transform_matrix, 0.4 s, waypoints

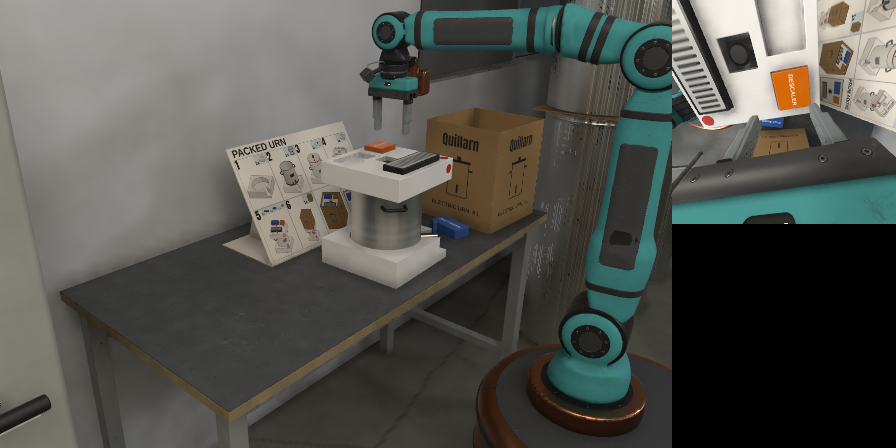R 590 43 311, 0 -1 -100, 100 -1 0, 68. Base. Camera -159 1285 646, 55 -74 -38, -80 -59 0
matrix: 0.007 1.000 -0.004 0.590 1.000 -0.007 -0.006 0.043 -0.006 -0.004 -1.000 0.311; gripper: 0.068
base: 0.000 0.000 0.000

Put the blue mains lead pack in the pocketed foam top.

matrix: -0.422 0.906 0.042 0.511 0.901 0.424 -0.092 -0.047 -0.101 -0.001 -0.995 0.332; gripper: 0.070
